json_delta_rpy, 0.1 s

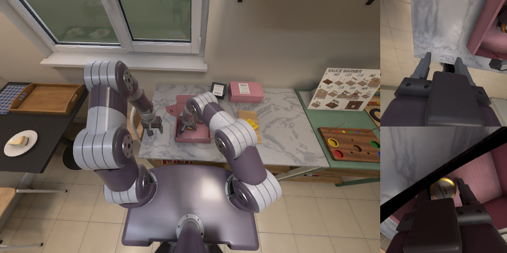R 491 13 27, 22 -9 -97, -35 -93 1, 68. L 384 217 156, -1 0 -100, 1 -100 0, 60. Base. Camera 10 3 860, 50 1 -86, 3 -100 0

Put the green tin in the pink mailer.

{"right": {"position": {"x": 0.0, "y": 1.0, "z": 16.0}}}
